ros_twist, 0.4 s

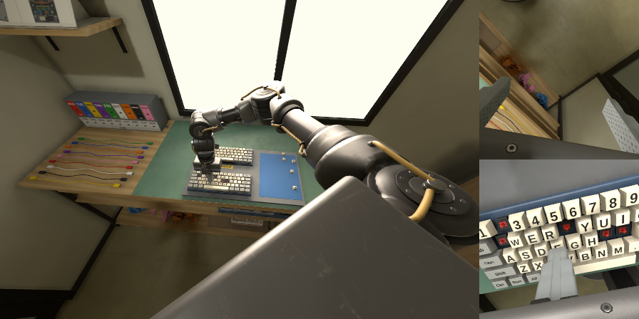R 525 -144 834, -11 9 -99, -62 -79 0, 0. L 428 451 1196, 0 0 -100, 0 100 0, 110. Head -33 50. Camera 111 -41 1456, 54 -35 -77, -54 -84 0

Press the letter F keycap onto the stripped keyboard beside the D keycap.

right_twist: {linear: {x: 0.000, y: 0.000, z: 0.014}, angular: {x: 0.00, y: 0.00, z: 0.00}}
right_gripper: {position: 0.000}
left_twist: {linear: {x: 0.000, y: 0.000, z: 0.000}, angular: {x: 0.00, y: 0.00, z: 0.00}}
left_gripper: {position: 0.110}
head: {pan: 0.00, tilt: 0.00}
